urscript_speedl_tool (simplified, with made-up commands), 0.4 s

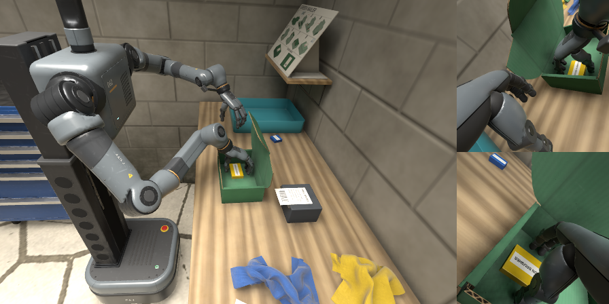R 70 639 749, 0 100 0, 99 0 16, 72, tips 17 2 124, 28 91 125, 6 91 125, -17 91 121. L 37 510 933, -1 100 -1, -83 0 56, 76, tips 17 -1 124, 28 -93 125, 6 -94 124, -17 -94 121. Base. Camera 662, 3 59 80, 100 -5 0

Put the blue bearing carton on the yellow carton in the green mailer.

right: speedl(in_tool([0.000, 0.001, -0.065, 0.00, 0.00, 0.00]), a=5)
right: rq_move(62)
right: set_thumb([0.000, 0.000, 0.000])
right: set_index([0.000, 0.000, 0.000])
right: set_middle([0.000, 0.000, 0.000])
right: set_ring([0.000, 0.000, 0.000])
left: speedl(in_tool([0.012, -0.017, 0.016, -0.02, 0.00, -0.26]), a=5)
left: rq_move(50)
left: set_thumb([0.000, 0.000, 0.000])
left: set_index([0.000, 0.000, 0.000])
left: set_middle([0.000, 0.000, 0.000])
left: set_ring([0.000, 0.000, 0.000])
set_base([0.000, 0.000, 0.000])
